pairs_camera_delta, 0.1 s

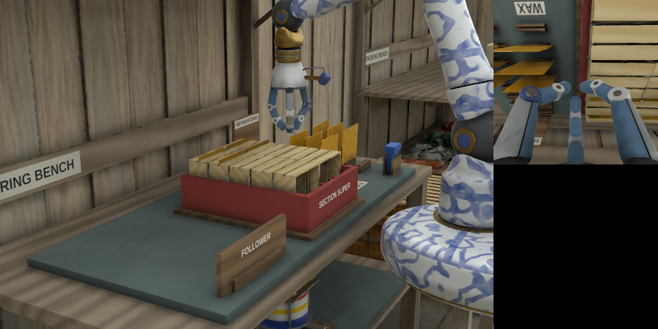R 99 -92 1563, 3 95 30, -88 17 -45, 18, tips 0 -17 146, 15 8 146, -15 8 146. Base. Camera 1373, -1 -96 -27

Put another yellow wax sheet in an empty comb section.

position x=+47 y=-10 z=+29 rotation rx=-0.2 ry=-0.1 rz=+0.0 thumb thumb_x=+0 thumb_y=+0 thumb_z=+0 index index_x=+0 index_y=+0 index_z=+0 middle middle_x=+0 middle_y=+0 middle_z=+0 | base forward=+0 left=+0 turn_left=+0.0
